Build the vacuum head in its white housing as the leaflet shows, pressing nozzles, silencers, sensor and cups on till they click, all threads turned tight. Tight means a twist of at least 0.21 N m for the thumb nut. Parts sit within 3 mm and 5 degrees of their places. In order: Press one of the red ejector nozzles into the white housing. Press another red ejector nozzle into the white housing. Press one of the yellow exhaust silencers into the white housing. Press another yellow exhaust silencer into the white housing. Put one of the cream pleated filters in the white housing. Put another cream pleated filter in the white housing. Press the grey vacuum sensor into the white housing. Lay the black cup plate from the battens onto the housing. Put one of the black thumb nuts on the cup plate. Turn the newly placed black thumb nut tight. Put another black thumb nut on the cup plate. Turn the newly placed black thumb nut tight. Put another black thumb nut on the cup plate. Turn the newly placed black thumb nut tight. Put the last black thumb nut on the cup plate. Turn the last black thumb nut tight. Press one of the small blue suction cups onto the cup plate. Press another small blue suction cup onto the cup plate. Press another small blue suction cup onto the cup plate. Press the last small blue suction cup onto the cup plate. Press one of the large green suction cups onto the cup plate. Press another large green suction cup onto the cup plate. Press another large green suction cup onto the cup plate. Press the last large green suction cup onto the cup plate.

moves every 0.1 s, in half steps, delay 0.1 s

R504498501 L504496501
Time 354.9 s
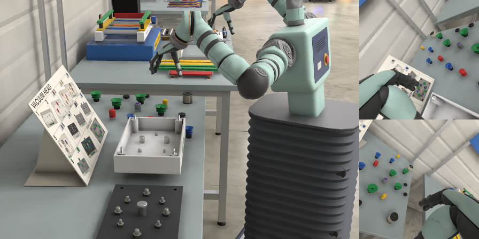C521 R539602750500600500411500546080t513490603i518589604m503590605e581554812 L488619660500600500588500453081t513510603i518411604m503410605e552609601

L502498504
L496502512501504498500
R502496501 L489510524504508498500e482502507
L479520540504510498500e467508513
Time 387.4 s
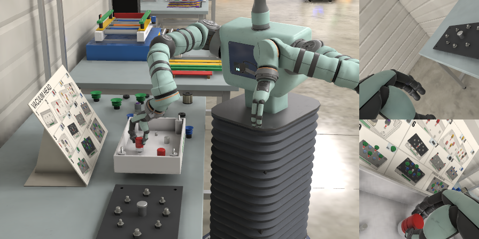C521 R467665623499600500419499559019t513525604i520556605m505556605e484603682 L555632585500600500524500597035t513485604i520437605m505437605e632604594

Rt501513496i499492498m500494498
Rt501511497i499494498m500495498
Rt502516495i499491497m500493497
Rt503525490i498487496m499489496 L500496503
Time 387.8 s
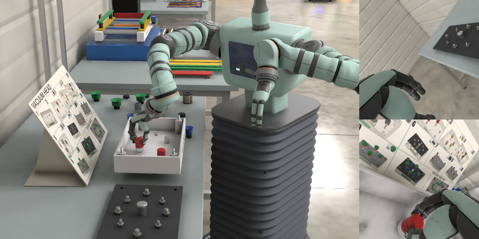C521 R467665623499600500419499559019t513524604i520556605m506556605e484603682 L555632585500600500524500597035t513485604i520437605m505437605e632604594

R502502504t503527488i498486495m499488495
R502506504
R502512504t503526489i498485495
R500518503
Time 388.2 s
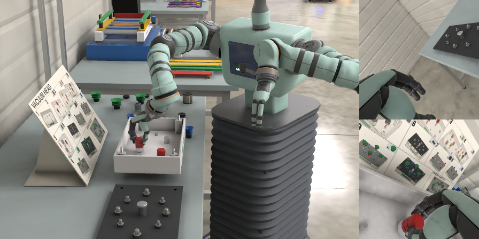C521 R467665623499600500419499559017t513526604i520556605m505556605e484603682 L555632585500600500524500597035t513485604i520437605m505437605e632604594

R500522503
R499524504i497486496m500487495
R498524503
R499518504
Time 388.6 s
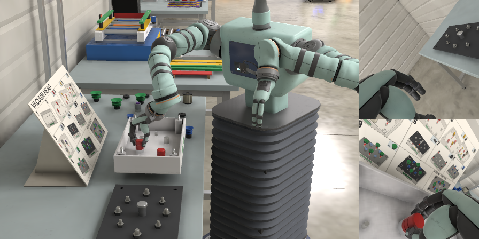C521 R467667623499600500419499559017t513525604i520556605m505555604e484604681 L555632585500600500524500597035t513485604i520437605m505437605e632604594

hold
hold
R499512504
R499508504
R499500504
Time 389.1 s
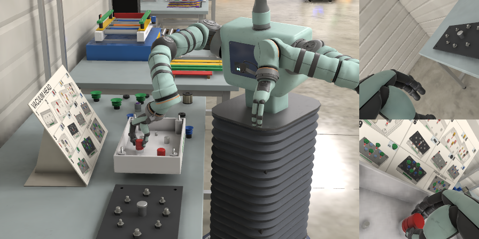C521 R467667623499600500419499559018t513525604i520556605m505555605e484604681 L555632585500600500524500597035t513485604i520437605m505437605e632604594

R501494506
R501494506
R501494506
hold
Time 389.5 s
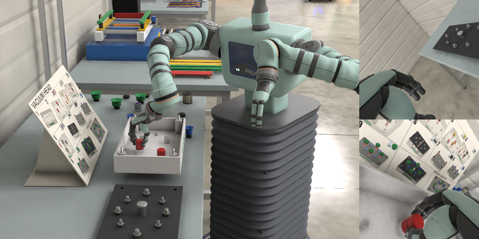C521 R467667623499600500419499559018t513525604i520556605m505555605e484603682 L555632585500600500524500597035t513485604i520437605m505437605e632604594

hold
Rt502521493i499489497m500490496
Rt501507498i500496499m500497499
Rt500499500i500501500m500501500
Rt500499500i499502500
Rt500499500i499502500m500502500
Rt500499500i499502500m500502500
Rt500494500i500505500m500506500
Rt500493500i500506500
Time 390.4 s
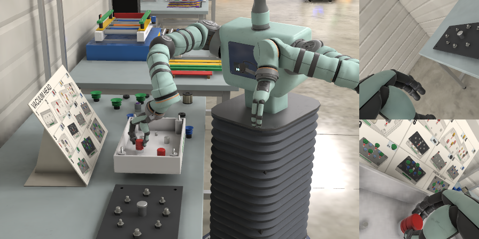C521 R467666623500600500419500559024t513522604i520559605m505558605e484603682 L555632585500600500524500597035t513485604i520437605m505437605e632604594

Ri500503500
hold
Rt500499500
hold
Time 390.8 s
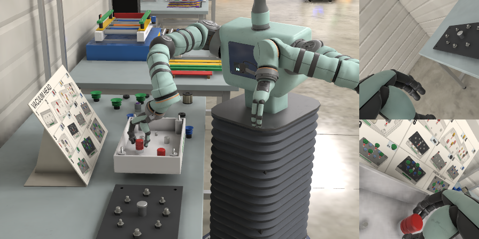C521 R467666623500600500419500559035t513515604i520563605m505563605e484603682 L555632585500600500524500597035t513485604i520437605m505437605e632604594

hold
R499486504
R499470504
R500448510
R497432520500502500500t500499500i500501500m500501500
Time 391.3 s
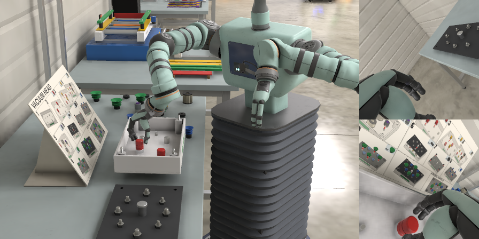C521 R467660624499600500419499559035t513515604i520563605m505563605e483598683 L555632585500600500524500597035t513485604i520437605m505437605e632604594

R491432541
R485440562501504498500
R479454583501506498500
R477470599e435470578
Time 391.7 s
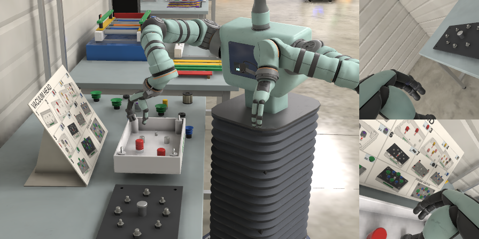C521 R464648636499600500421500561037t513515604i520564605m505564605e473586693 L555632585500600500524500597035t513485604i520437605m505437605e632604594

R477486606501506498500
R474496606501506498500
R475504607503506500500
R475508607503506500500
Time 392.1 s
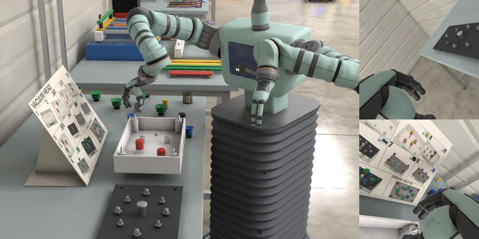C521 R458647658499600499423500563037t513515604i520564605m505564605e460583713 L555632585500600500524500597035t513485604i520437605m505437605e632604594

R472510605501506498500
R468512604501506498500
R462514602e475512592
R456514600503504500500
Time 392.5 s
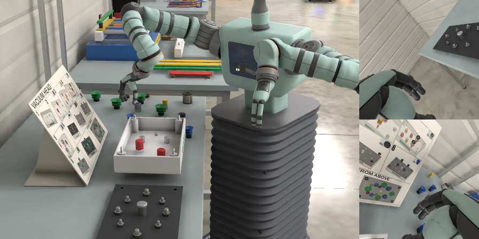C521 R451649680500600499425501566037t513515604i520564605m505564605e453583734 L555632585500600500524500597035t513485604i520437605m505437605e632604594

R450514595503506500500
R444512589501506498500
R440512588500506500500
R435510584502504501500
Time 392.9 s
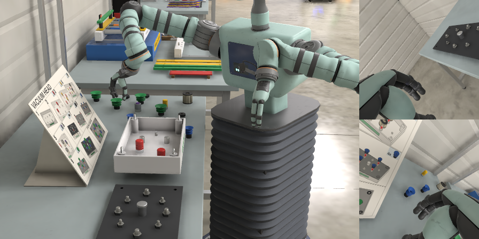C521 R439653700500600499428501569037t513515604i520564605m505564605e452584754 L555632585500600500524500597035t513485604i520437605m505437605e632604594

R432512582502504501500
R430512578502504501500
R428512573502504501500
R425510571499506502500
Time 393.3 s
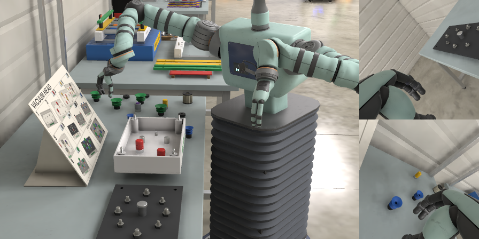C521 R423656717500600500430500571037t513515604i520564605m505564605e455586769 L554632585500600500524500597035t513485604i520437605m505437605e632604594

R422510569499506502500
R420510567
R419510566502504501500
R418510563
